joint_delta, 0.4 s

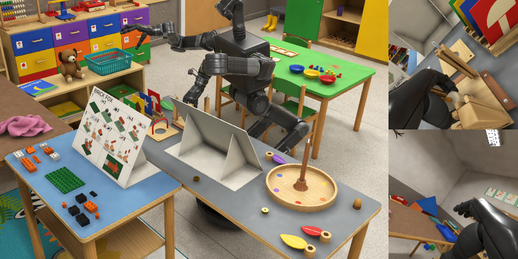R joints 41 68 -4 137 19 -77 55, 514 -382 1062, 73 -23 -64, 61 -19 77, 96, tips 15 -12 123, 21 106 124, 4 106 125, -13 107 122, -28 104 102. L joints 119 15 -115 134 66 -92 134, 370 65 803, -3 9 -100, -97 -25 0, 30, tips 15 -25 124, 23 -70 125, 7 -70 125, -10 -43 56, -22 -42 51. Torso joints 171. Base. Camera 1268 1744 1812, -41 -76 -51, -88 47 2

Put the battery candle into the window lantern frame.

R500500500500500500500500 L483493485496478501511485t503468488i498517495m499516494r500500500l500500500 B500500500
